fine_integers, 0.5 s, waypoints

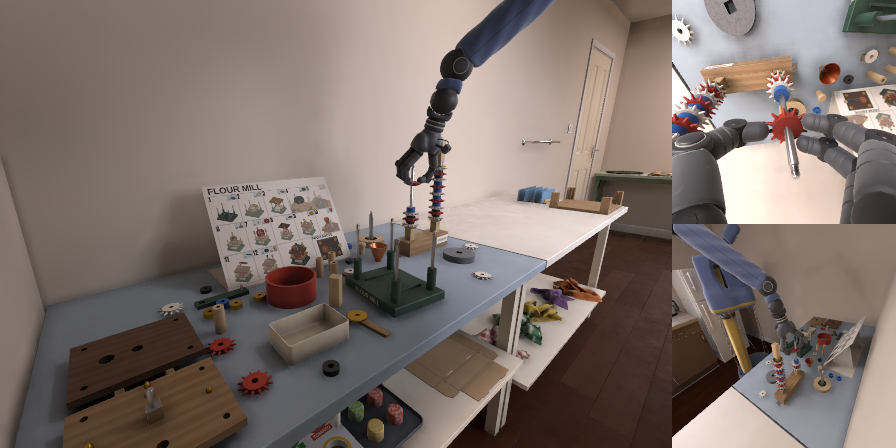R 148 -942 248, 20 -26 -95, 94 31 12, 35, tips 0 -29 158, 15 30 160, -15 26 160. Base. Camera 608 9 376, -19 -95 -25, -98 20 -1
14813,-94246,24846,16775,22656,-1289,3474,0,-2925,15826,1517,2958,15967,-1517,2639,15975,0,0,0

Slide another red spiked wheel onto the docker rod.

14744,-94105,18405,16779,22661,-1272,3089,0,-2715,15758,1517,2638,15878,-1517,2607,15961,-1,0,4
